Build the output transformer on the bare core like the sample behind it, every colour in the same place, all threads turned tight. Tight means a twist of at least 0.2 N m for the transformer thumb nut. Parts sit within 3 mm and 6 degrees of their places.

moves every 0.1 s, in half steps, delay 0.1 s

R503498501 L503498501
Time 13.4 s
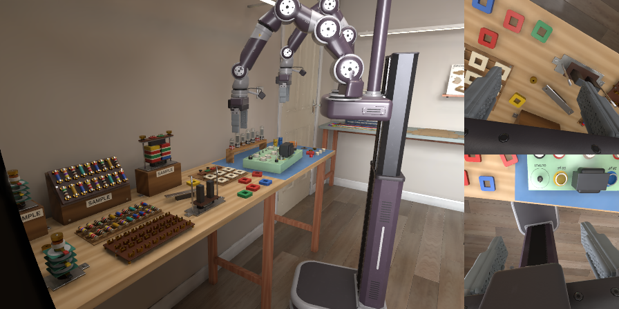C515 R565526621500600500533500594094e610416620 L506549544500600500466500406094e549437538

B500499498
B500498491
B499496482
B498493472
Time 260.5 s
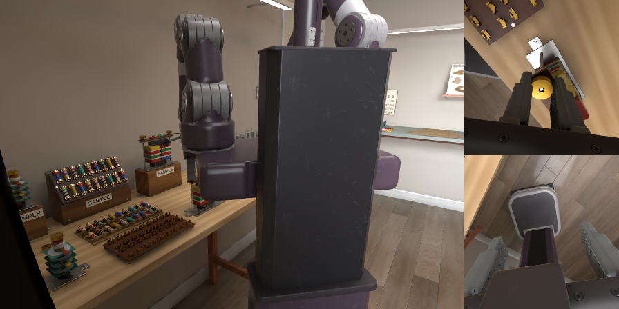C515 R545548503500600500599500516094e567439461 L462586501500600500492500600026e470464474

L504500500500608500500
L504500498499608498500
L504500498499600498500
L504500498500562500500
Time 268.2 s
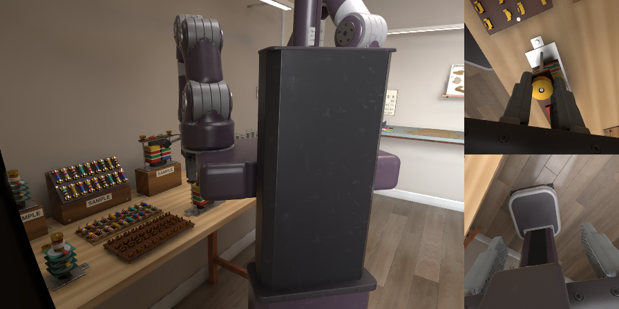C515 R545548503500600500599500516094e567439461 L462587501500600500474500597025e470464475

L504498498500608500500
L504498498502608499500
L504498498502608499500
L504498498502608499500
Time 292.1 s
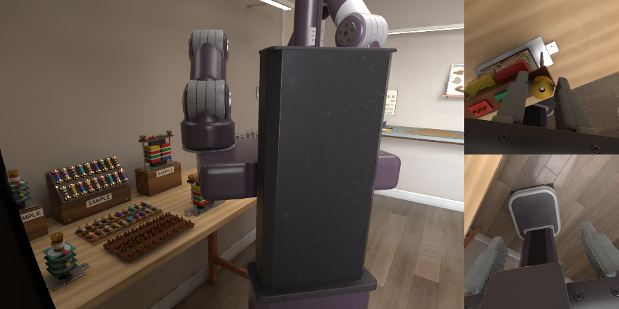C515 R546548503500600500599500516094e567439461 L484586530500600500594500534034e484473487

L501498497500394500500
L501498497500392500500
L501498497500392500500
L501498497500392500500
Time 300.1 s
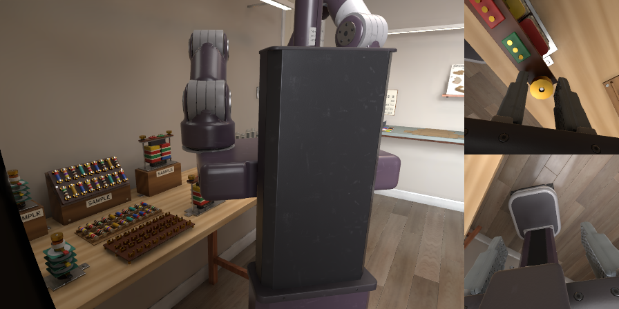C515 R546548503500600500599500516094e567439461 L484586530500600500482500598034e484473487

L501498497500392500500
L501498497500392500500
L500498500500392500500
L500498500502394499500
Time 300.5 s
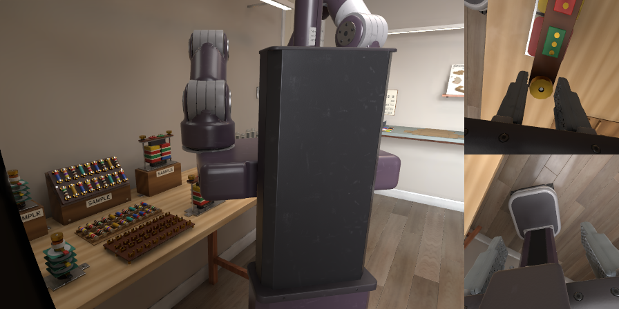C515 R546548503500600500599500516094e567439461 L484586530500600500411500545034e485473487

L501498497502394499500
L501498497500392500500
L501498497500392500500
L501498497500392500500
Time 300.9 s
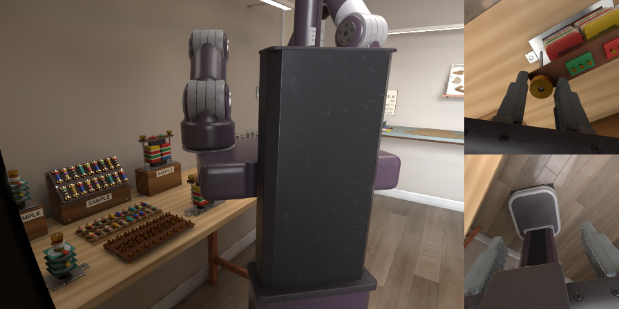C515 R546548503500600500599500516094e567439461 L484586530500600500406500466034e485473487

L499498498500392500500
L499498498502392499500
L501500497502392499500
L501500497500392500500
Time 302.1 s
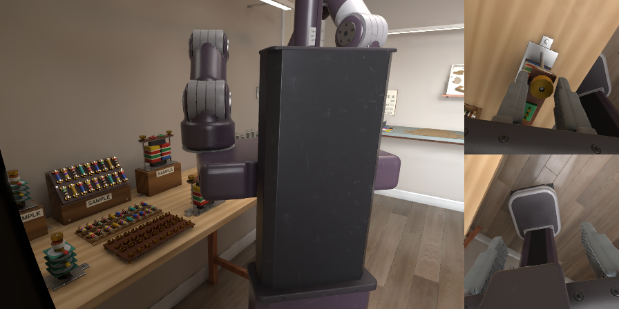C515 R546548503500600500599500516094e567439461 L484586530500600500594500466034e484473487

L501498497500498500500
L501498497500500500481
hold
hold
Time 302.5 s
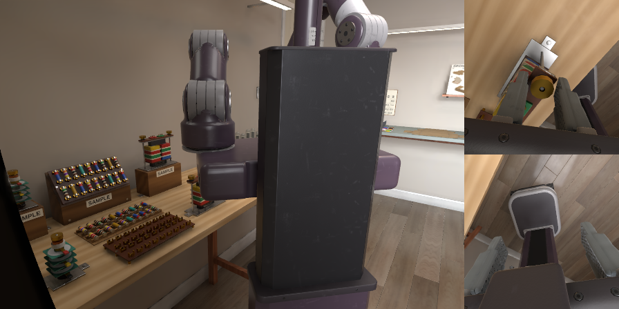C515 R546548503500600500599500516094e567439461 L484586530500600500597500476025e485473487

hold
L499498498500508500500
L499498498500546500500
L499498498500586500500
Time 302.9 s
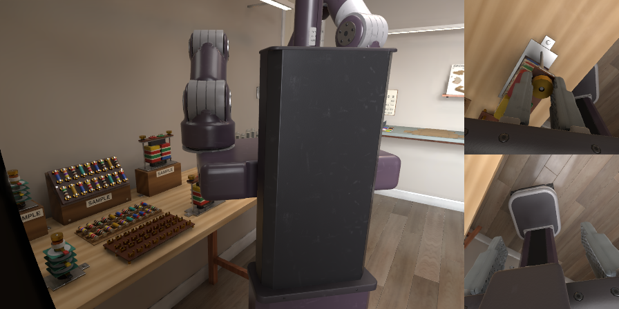C515 R546548503500600500599500516094e567439461 L484586530500600500595500469025e484473487

L499498498500604500500
L499498498500608500500
L499498498500608500500
L499498498500608500500
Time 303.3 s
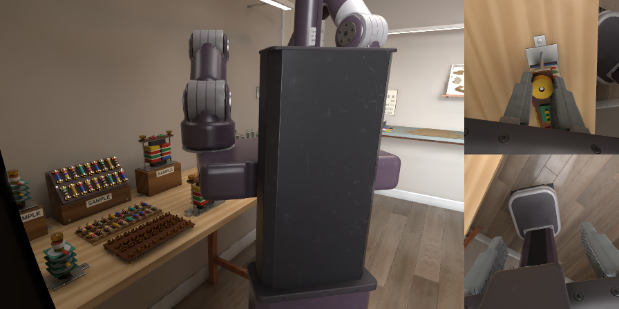C515 R546548503500600500599500516094e567439461 L484586530500600500545500411025e484473487

L499498498500608500500
L499498498500608500500
L499498498500608500500
L499498498500608500500
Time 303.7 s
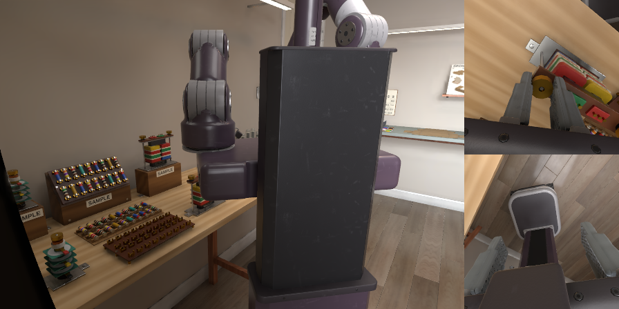C515 R546548503500600500599500516094e567439461 L484586530500600500465500406025e484473487

L499498498500608500500
L499498498498608501500
L499498498499608503500
L499498498501608502500
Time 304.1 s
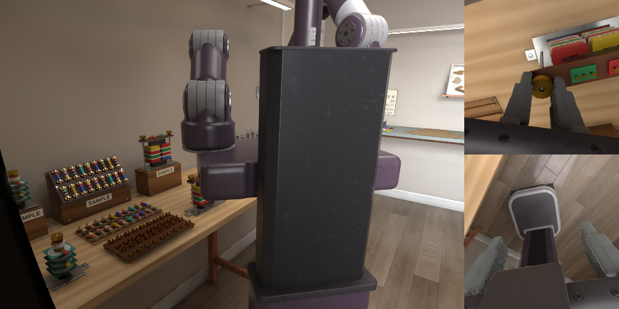C515 R546548503500600500599500516094e567439461 L484586530500600500412500452025e484473487

L499498498500608500500
L499498498498608501500
L499498498501608502500
L499498498501608502500
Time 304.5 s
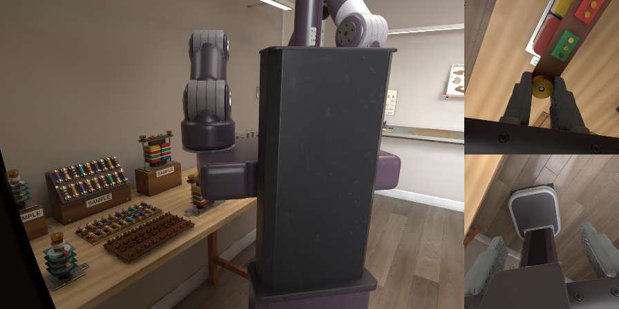C515 R546548503500600500599500516094e567439461 L484586530500600500405500532025e484473487

L499498498501608502500
L499498498501608502500
L499498498501608502500
L499498498501608502500
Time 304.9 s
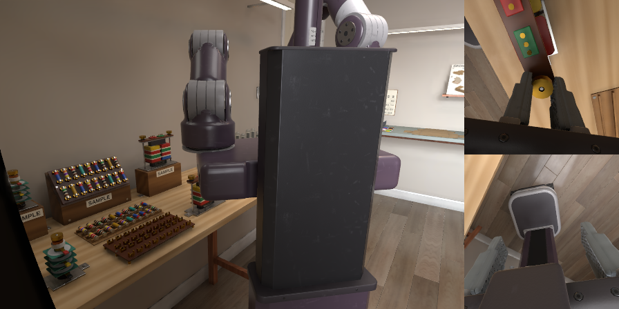C515 R546548503500600500599500516094e567439461 L484586530500600500468500595025e484473487

L499498498501608502500
L499498498501608502500
L499498498501608502500
L499498498500608500500
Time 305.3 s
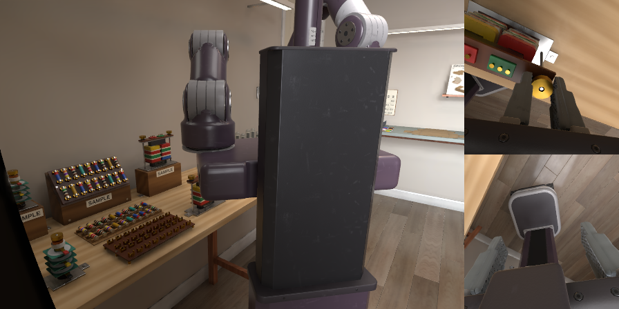C515 R546548503500600500599500516094e567439461 L484586530500600500539500592025e484473487

L499498498500608500500
L499498498500602500500
L499498498500564500500
hold
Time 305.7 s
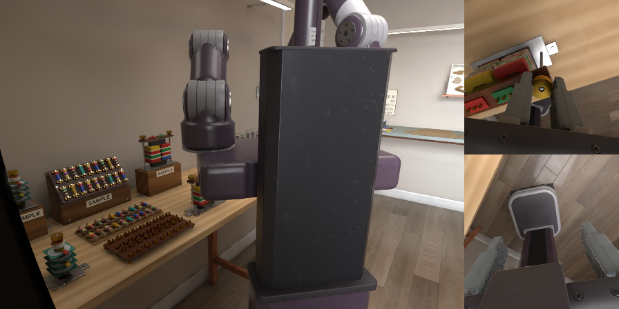C515 R546548503500600500599500516094e567439461 L484586530500600500595500531025e484473487

hold
hold
L499498498501500502510
L499498498501500502509
hold
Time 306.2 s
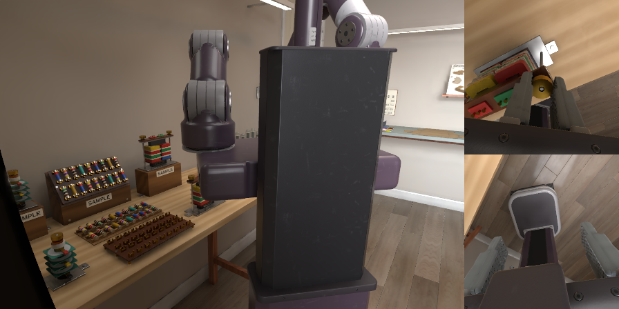C515 R546548503500600500599500516094e567439461 L484586530500600500596500527035e484473487

hold
L502498499500476500500
L502498499500432500500
L499500498500402500500
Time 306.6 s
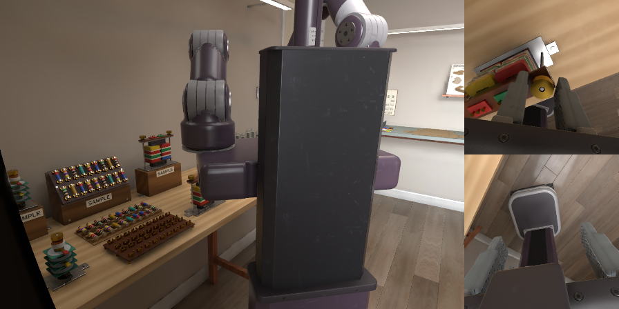C515 R546548503500600500599500516094e567439461 L484586530499600500594500534034e485473487

L499500498500392500500
L501498497500392500500
L501498497500392500500
L501498497500392500500
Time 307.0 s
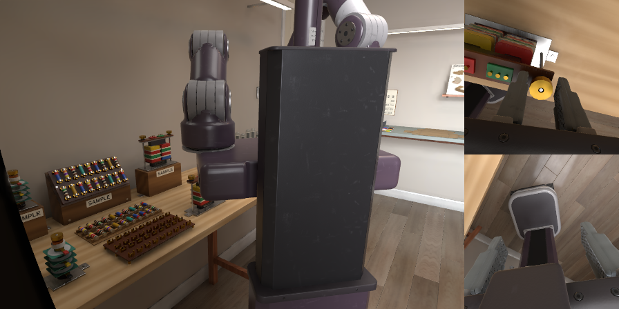C515 R546548503500600500599500516094e567439461 L484587530500600500543500590034e485473487

L499498498500392500500
L499498498503392501500
L501498497503392501500
L501498497500392500500
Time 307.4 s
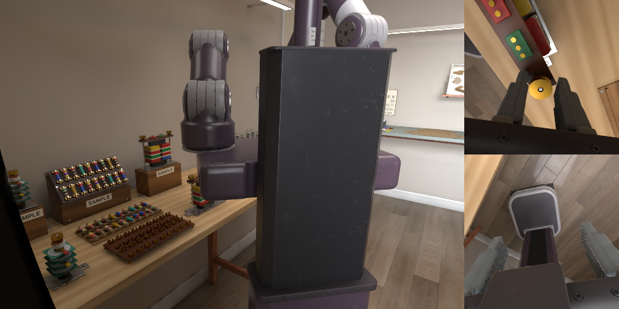C515 R546548503500600500599500516094e567439461 L484586530499600500463499593034e485473487

L502498499500392500500
L500498500500392500500
L499498498502392499500
L501500497502392499500
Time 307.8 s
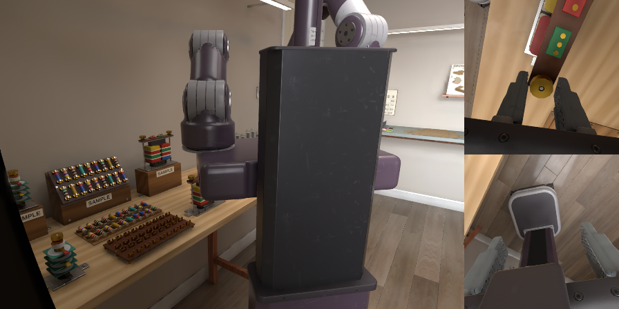C515 R546548503500600500599500516094e567439461 L484586530499600500407499536034e485473487

L501500497500392500500
L501498497500394500500
L501498497502394499500
L501498497502392499500
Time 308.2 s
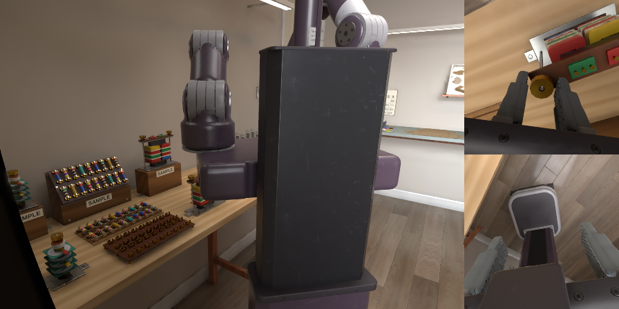C515 R546548503500600500599500516094e567439461 L484587530499600500410499456034e485474487

L499498498500392500500
L499498498500392500500
L501498497502392499500
L501498497502392499500
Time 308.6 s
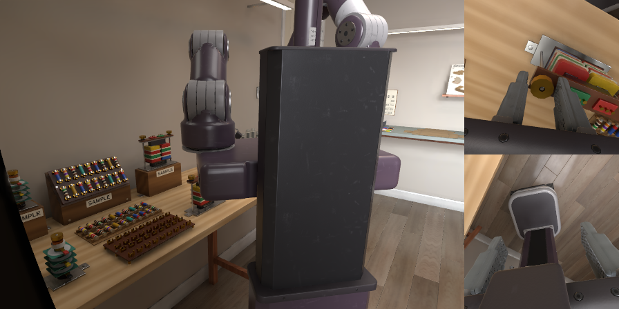C515 R546548503500600500599500516094e567439461 L484587530499600500461499408034e485474487

L499498498500392500500
L499498498500392500500
L501498497501392502500
L501498497501392502500
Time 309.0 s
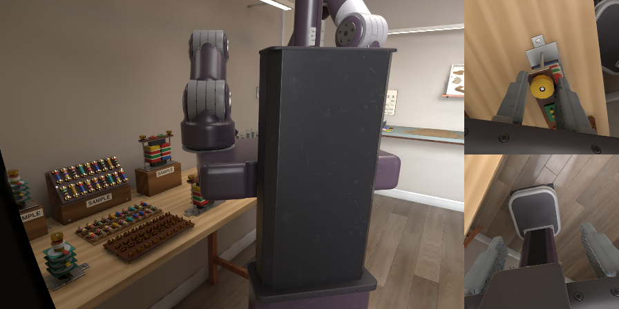C515 R546548503500600500599500516094e567439461 L484586530500600500550500414034e484474487

L502498499502392499500
L500498500502418499500
L499498498500462500500
L501498497500490500500
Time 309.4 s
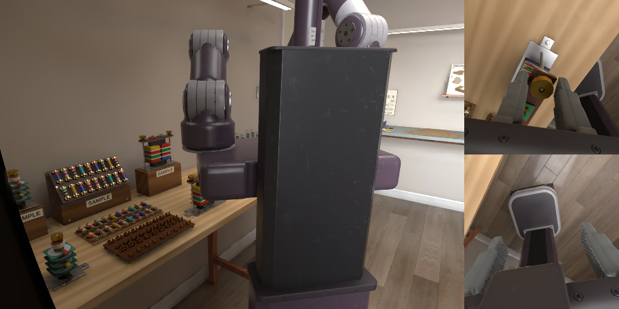C515 R546548503500600500599500516094e567439461 L484586530500600500596500471034e484474487

hold
L501498497501500502481
hold
L499498498500502500500
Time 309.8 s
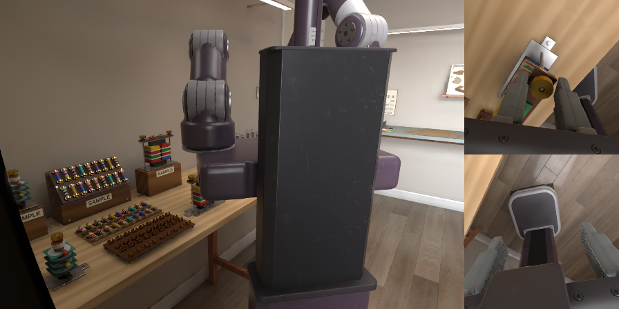C515 R546548503500600500599500516094e567439461 L484586530499600500597501476029e485473487

hold
L499498498500522500500
L499500498500560500500
L499500498500588500500
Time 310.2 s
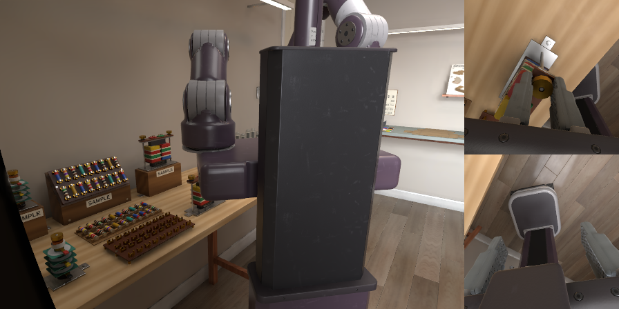C515 R546548503500600500599500516094e567439461 L484586530499600500595501469025e485473487

L499500498500596500500
L499500498498598501500
L499500498498598501500
L499500498500596500500
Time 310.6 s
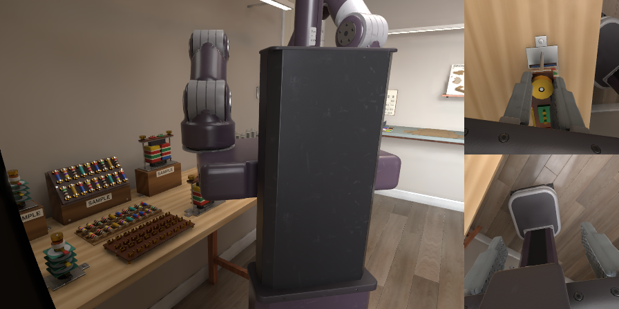C515 R546548503500600500599500516094e567439461 L484586530499600500553501415025e485473487

L499500498500596500500
L499500498498596501500
L499500498498596501500
L499500498498598501500
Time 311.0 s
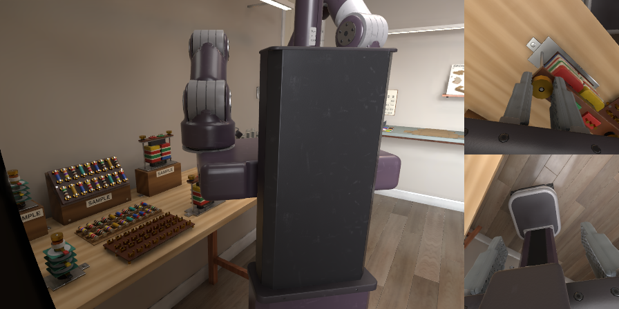C515 R546548503500600500599500516094e567439461 L484586530499600500482500402025e485473487

L499500498498598501500
L499500498498596501500
L499500498498598501500
L499500498498598501500
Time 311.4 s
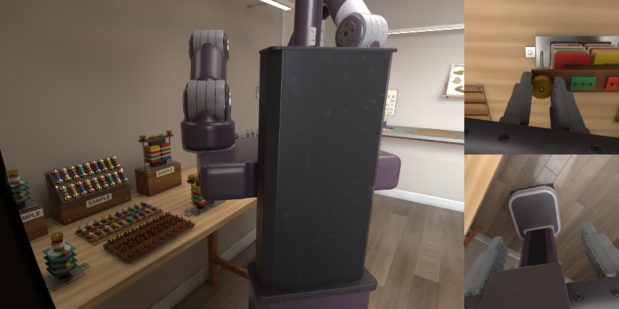C515 R546548503500600500599500516094e567439461 L484587530500600500421500439025e485473487

L499500498500598500500
L499500498500600500500
L501500497498600501500
L499498498498578501500
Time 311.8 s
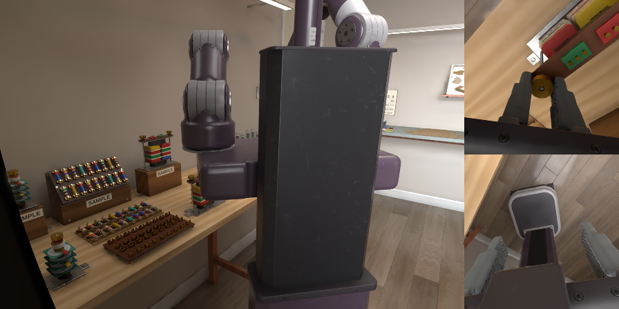C515 R546548503500600500599500516094e567439461 L484587530500600500400500508026e484473487

L499498498500538500500
hold
hold
L499498498501502502510
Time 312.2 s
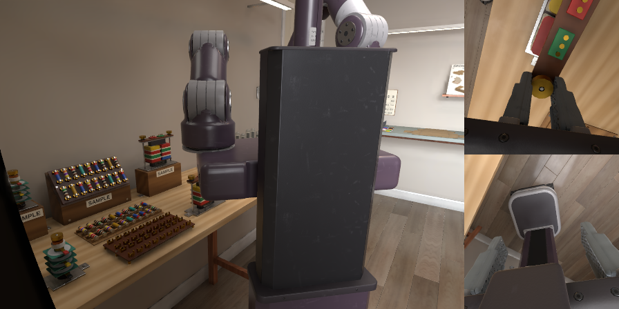C515 R546548503500600500599500516094e567439461 L484587530500600500409500541026e484474487

hold
hold
hold
L501496497
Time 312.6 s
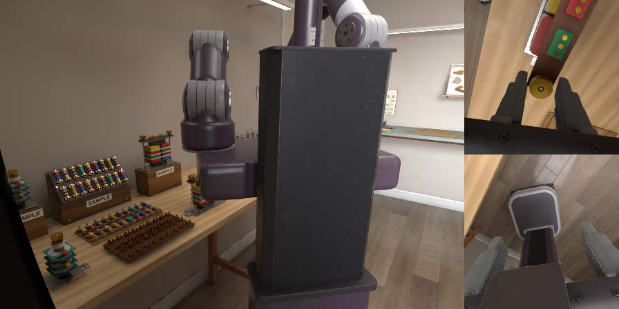C515 R546548503500600500599500516094e567439461 L484587530499600500409499542036e485474487

L500482496
L497468495500494500500
L494468492500482500500
L489476483500466500500
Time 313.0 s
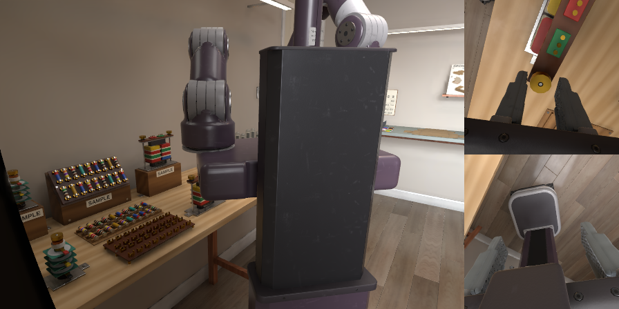C515 R546548503500600500599500516094e567439461 L484582529499600500408499538036e485471485

L483486475500448500500
L478494469500434500500
L476498465500428500500
L475498463502424499500
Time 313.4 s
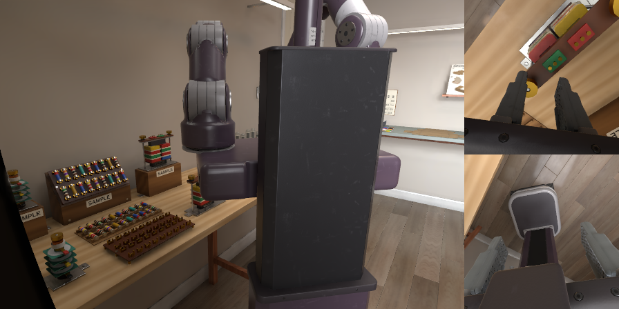C515 R546548503500600500599500516094e567439461 L480580524499600500400499497036e482467482

L473498464502422499500
L475498463500424500500
L475498463500424500500
L474498466500422500500
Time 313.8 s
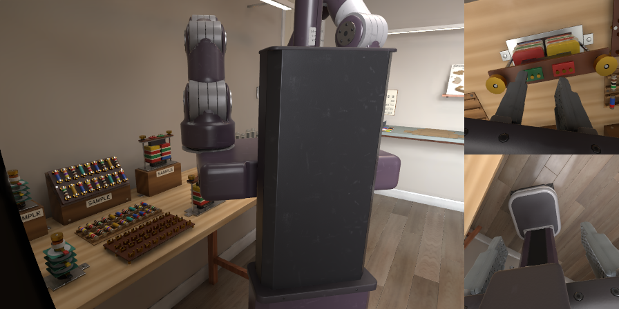C515 R546548503500600500599500516094e567439461 L474580516500600501418500442036e479464478

L473498464500422500500
L475498463500424500500
L475498463500424500500
L476498465500424500500
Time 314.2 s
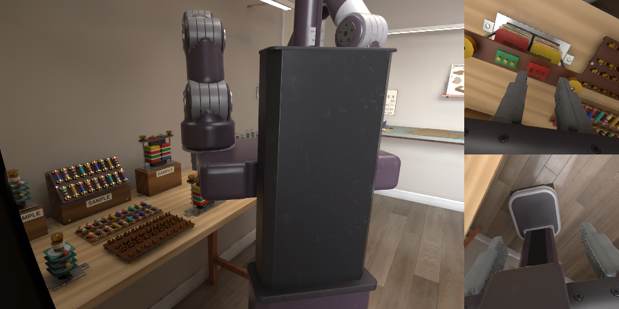C515 R546548503500600500599500516094e567439461 L468580509500600501465501406036e475462475

L477498467500428500500
L480500468500434500500
L484510477500450500500
L490524485498466501500
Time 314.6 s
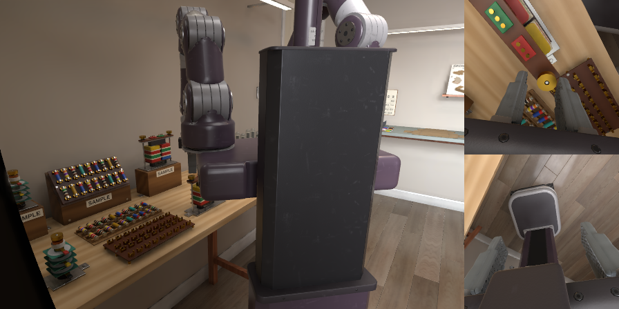C515 R546548503500600500599500516094e567439461 L463580502500600501516501401036e472460471

L496530491498482501500
L498528496
L499516498
L501502497
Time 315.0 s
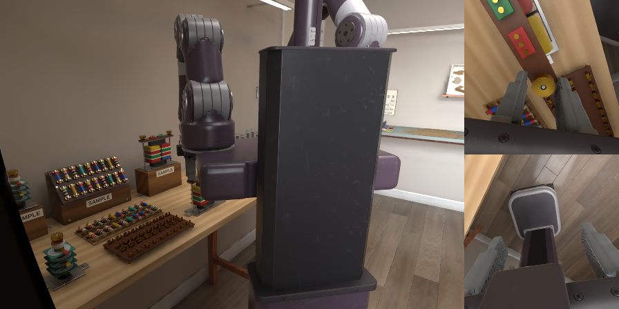C515 R546548503500600500599500516094e567439461 L462586501500600500528500404036e470464474

hold
hold
L502498499502500499479
hold
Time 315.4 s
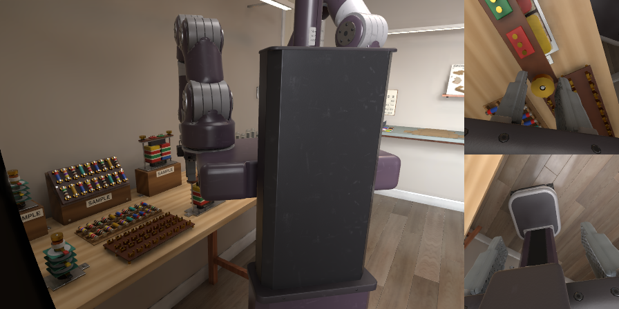C515 R546548503500600500599500516094e567439461 L462587501500600500527500404036e470465474

hold
hold
L500498500501506502500
L503498501500540500500
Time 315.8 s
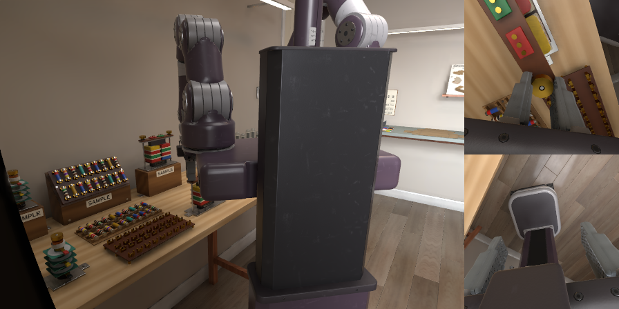C515 R546548503500600500599500516094e567439461 L462587500500600500527500404026e470464474

L504498500500578500500
L504498500500596500500
L504498498500598500500
L504498498500598500500
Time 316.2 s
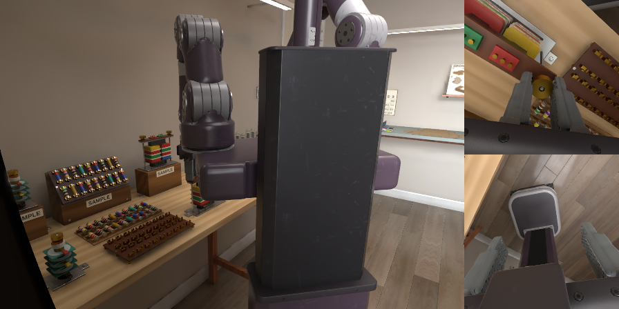C515 R545548503500600500599500516094e567439461 L462587501500600500471500404025e470464474

L502498499500598500500
L502498499500598500500
L502498499500598500500
L502498499500598500500
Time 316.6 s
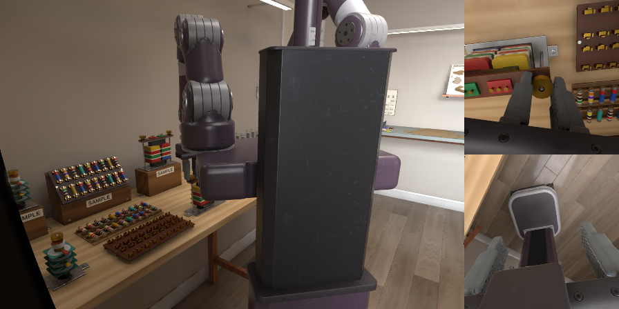C515 R546548503500600500599500516094e567439461 L462587501500600500414500449025e470464474

L502498499500600500500
L502498499500600500500
L501498497500598500500
L501498497501598502500
